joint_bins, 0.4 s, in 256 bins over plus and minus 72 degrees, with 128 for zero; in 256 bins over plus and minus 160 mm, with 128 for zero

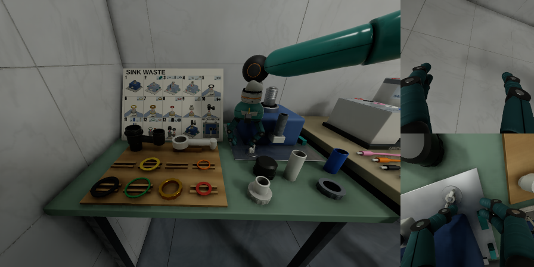R joints 59 71 -55 93 77 -76 -12, 480 -367 23, 0 -1 -100, 69 72 -1, 39, tips 0 -26 144, 12 31 147, -12 30 147. L joints 165 -17 43 58 98 104 -166, 357 34 901, 91 40 -10, 0 -23 -97, 126, tips 0 75 145, 12 -74 147, -12 -74 147. Torso joints 446. Base. Head -27 29. Camera 186 -41 279, 78 -40 -48, -46 -89 0

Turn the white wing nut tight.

124 132 129 137 127 130 133 98 128 124 128 128 128 128 128 128 128 128 128 128 128 128 128 128 255 128 128 128 128 128 128 128 128 128 128 128 128 128 128 128
